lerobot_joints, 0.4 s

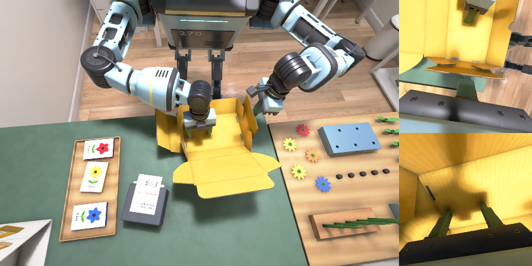R joints 120 16 -94 97 -104 82 -106, 522 -10 16, 20 3 -98, -15 99 0, 66. L joints 112 47 -66 113 -87 98 -21, 479 184 121, 4 -19 -98, -100 -6 -2, 0. Torso joints 328. Base. Camera 826 -35 707, -41 3 -91, 0 100 4
{"right_j1.pos": 119.7, "right_j2.pos": 15.8, "right_j3.pos": -93.8, "right_j4.pos": 96.5, "right_j5.pos": -104.0, "right_j6.pos": 82.3, "right_j7.pos": -106.5, "right_grip.pos": 60, "left_j1.pos": 112.0, "left_j2.pos": 46.6, "left_j3.pos": -65.7, "left_j4.pos": 113.2, "left_j5.pos": -87.2, "left_j6.pos": 97.6, "left_j7.pos": -21.2, "left_grip.pos": 0, "t1.pos": 327.9, "forward.pos": 0.0, "left.pos": 0.0, "turn_left.pos": 0.0}

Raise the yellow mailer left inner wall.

{"right_j1.pos": 117.9, "right_j2.pos": 15.7, "right_j3.pos": -95.0, "right_j4.pos": 95.4, "right_j5.pos": -105.1, "right_j6.pos": 80.6, "right_j7.pos": -106.9, "right_grip.pos": 60, "left_j1.pos": 107.9, "left_j2.pos": 40.4, "left_j3.pos": -68.1, "left_j4.pos": 111.3, "left_j5.pos": -92.5, "left_j6.pos": 89.0, "left_j7.pos": -18.4, "left_grip.pos": 0, "t1.pos": 328.2, "forward.pos": 0.0, "left.pos": 0.0, "turn_left.pos": 0.0}
